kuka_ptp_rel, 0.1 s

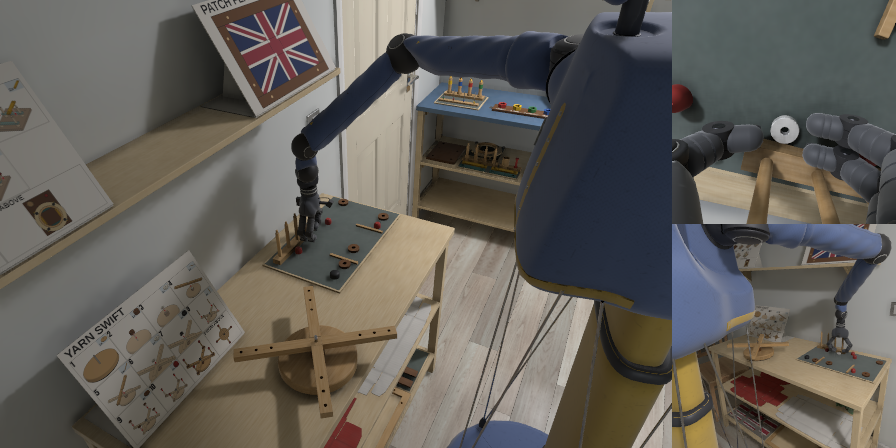R joints 83 38 -123 76 -53 3 41, 822 -384 30, -1 0 -100, 1 100 0, 36, tips 0 -30 158, 15 29 160, -15 29 160. Torso joints 941. Base. Camera 282 994 1112, 25 -78 -58, -96 -28 -4

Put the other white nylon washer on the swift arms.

PTP_REL {A1 -0.42, A2 -0.10, A3 0.03, A4 -0.32, A5 0.28, A6 -0.09, A7 -0.14}
GRIP(36.5)
